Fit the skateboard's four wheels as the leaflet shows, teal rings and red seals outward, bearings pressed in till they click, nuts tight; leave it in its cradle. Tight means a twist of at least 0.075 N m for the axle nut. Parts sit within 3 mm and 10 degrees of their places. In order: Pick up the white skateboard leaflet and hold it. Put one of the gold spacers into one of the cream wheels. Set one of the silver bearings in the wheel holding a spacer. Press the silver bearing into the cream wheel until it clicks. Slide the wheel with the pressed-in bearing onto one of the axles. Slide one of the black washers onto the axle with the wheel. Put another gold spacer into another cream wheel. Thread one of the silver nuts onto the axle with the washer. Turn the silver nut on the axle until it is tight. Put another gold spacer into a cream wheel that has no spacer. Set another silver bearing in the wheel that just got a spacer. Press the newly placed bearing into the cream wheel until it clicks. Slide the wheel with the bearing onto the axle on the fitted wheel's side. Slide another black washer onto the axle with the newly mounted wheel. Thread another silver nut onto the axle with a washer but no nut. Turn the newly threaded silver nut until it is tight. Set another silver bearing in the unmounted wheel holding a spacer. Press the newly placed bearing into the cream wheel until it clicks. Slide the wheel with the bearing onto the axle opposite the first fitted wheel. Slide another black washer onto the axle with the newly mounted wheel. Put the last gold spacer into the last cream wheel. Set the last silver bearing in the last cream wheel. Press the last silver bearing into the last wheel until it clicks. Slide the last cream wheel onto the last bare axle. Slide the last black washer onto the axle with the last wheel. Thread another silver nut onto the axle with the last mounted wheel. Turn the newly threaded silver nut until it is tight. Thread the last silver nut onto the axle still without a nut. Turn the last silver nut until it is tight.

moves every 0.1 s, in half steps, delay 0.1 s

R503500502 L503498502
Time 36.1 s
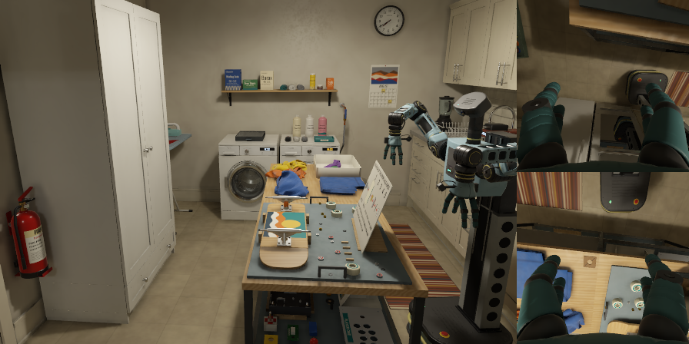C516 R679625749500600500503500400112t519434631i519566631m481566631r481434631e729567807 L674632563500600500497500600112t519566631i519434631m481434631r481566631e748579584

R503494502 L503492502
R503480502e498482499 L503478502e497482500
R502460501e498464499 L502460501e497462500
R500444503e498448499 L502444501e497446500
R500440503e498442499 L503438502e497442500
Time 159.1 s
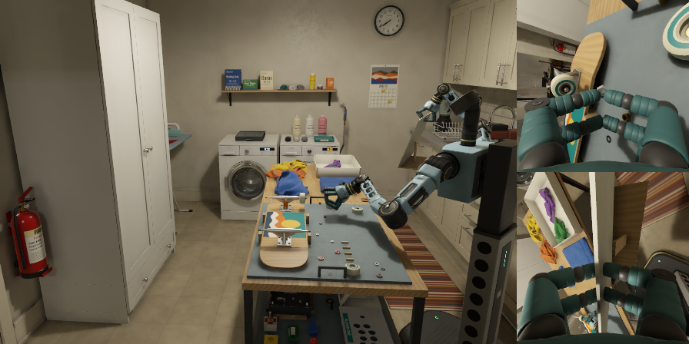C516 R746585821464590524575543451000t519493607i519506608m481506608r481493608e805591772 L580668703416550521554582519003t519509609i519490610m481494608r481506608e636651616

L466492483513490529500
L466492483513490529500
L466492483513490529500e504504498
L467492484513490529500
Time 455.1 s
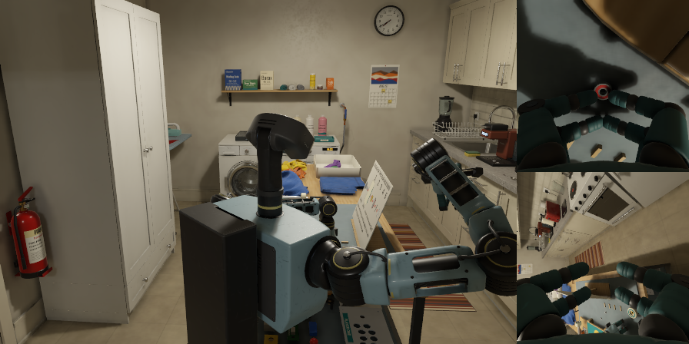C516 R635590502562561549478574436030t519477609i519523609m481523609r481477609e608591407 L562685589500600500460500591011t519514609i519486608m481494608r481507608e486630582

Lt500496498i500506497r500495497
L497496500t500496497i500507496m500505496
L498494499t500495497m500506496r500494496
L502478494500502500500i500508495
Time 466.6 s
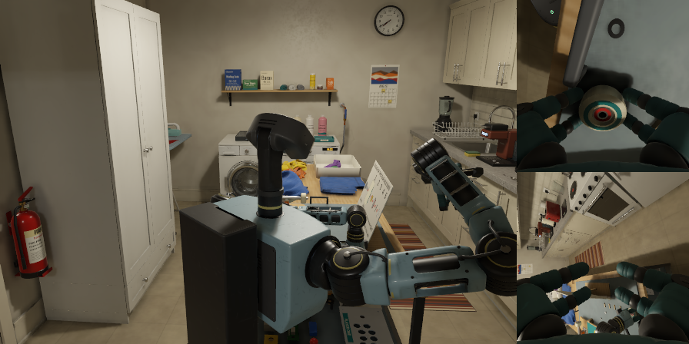C516 R635590502562561550478574436030t519477609i519523609m481523609r481477609e608591407 L583685561500600500472500596046t519531615i519469615m481469615r481531615e507631572

L497498498
hold
Lt500501501i500499501m500503497r500501500
Lt500498499i500504499m500503499r500497499
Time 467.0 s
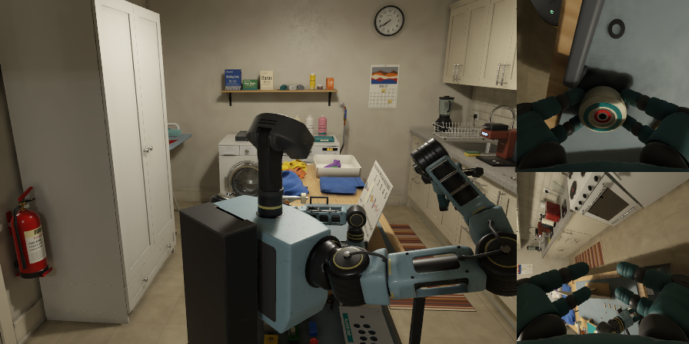C516 R635590502562561549478574436030t519477609i519523609m481523609r481477609e608591407 L583685561500600500472500596039t519527611i519472612m481473612r481528612e507631572

L497498500t500494497i500510496m500508497r500491496
Lt500489494i500516492m500513495r500485493
L497494500m500514494r500485493
L497478500503500500500t500491496
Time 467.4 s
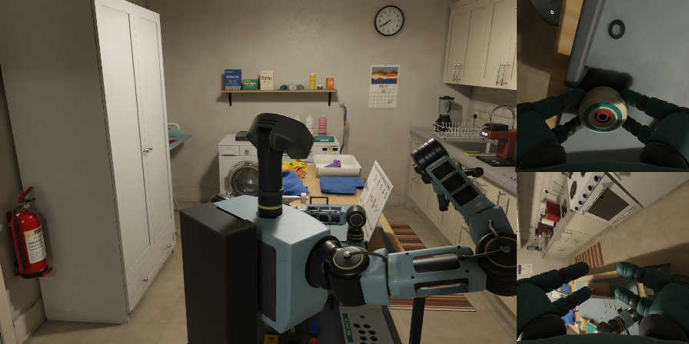C516 R635590502562561550478574436030t519477609i519523609m481523609r481477609e608591407 L583685561500600500472500596036t519526610i519473612m481475611r481526611e507631572

L496458502506504499500r500487494
L488438513518516496500
L480428528536530491500i500515493
L471426541552546486500
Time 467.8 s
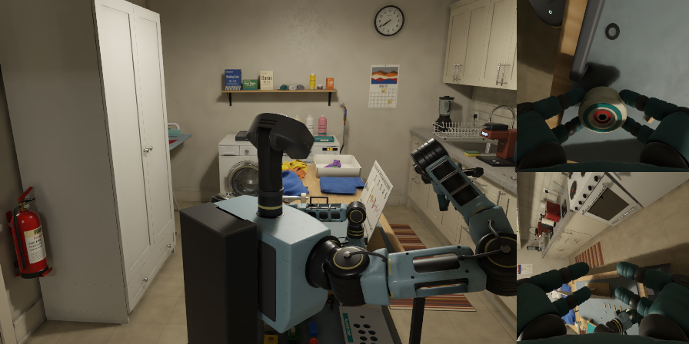C516 R635590502562561550478574436030t519477609i519523609m481523609r481477609e608591407 L582678562502600505477495597036t519525610i519473612m481475611r481525611e505628574

L464430550563556484500e448454541
L460432555571562484500
L456434557573564484500
L456436557574564482500
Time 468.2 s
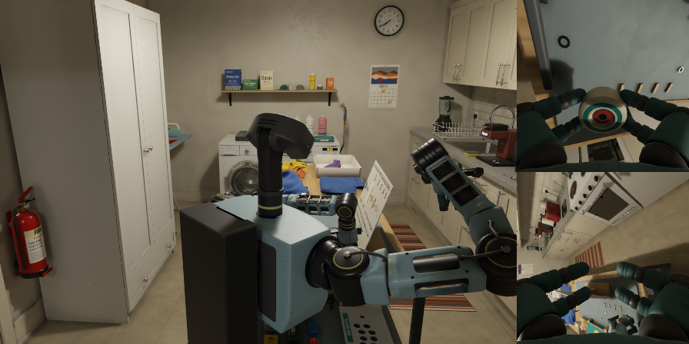C516 R635590502562561550478574436030t519477609i519523609m481523609r481477609e608591407 L578668570515593533501467594036t519525610i519473612m481475611r481526611e498622580

L458436558573564481500
L458436558573564481500
L460440552573564481500
L467454515572562483500
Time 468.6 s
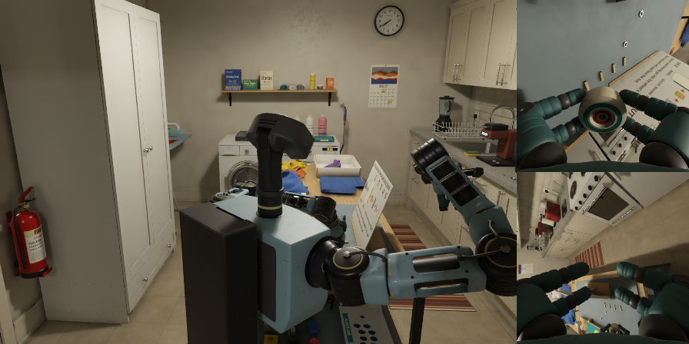C516 R635590502562561550478574436030t519477609i519523609m481523609r481477609e608591407 L572656582545567559527427562036t519525610i519473612m481475611r481525611e477616587

L479470468572560483500
L495486415569558483500
L505498377566558484500
L510506359564558482500
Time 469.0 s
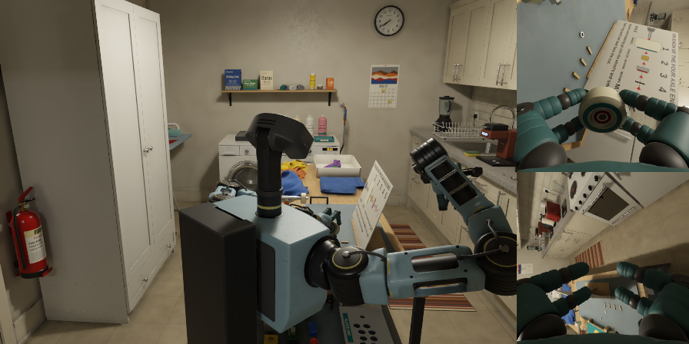C516 R634590502562561550478574436030t519477609i519523609m481523609r481477609e608591407 L569650577571537560533407518036t519525610i519473612m481475611r481525611e468618587

L510510352562558483500e537538492
L509510361559554483500
L508508373553548484500
L505506400541538488500
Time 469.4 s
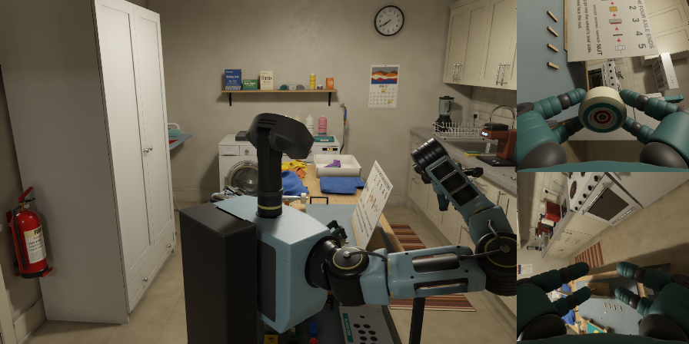C516 R635590502562561549478574436030t519477609i519523609m481523609r481477609e608591407 L571650557588514545526406480036t519525610i519473612m481475611r481525611e472623586

L507504426531530491500
L503504455
hold
hold
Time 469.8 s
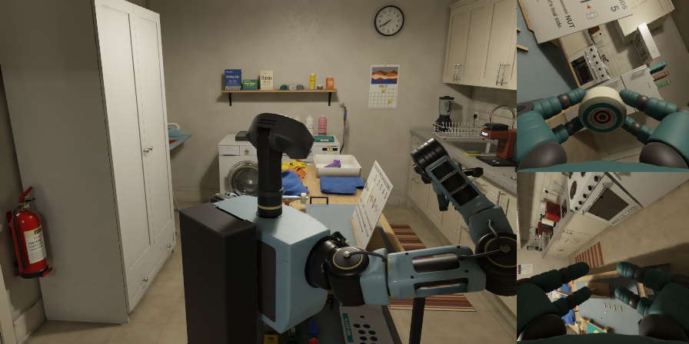C516 R635590502562561549478574436030t519477609i519523609m481523609r481477609e608591407 L572651542596501529514411456036t519525610i519473612m481475611r481525611e477626584

hold
L500500500500502500500
hold
hold
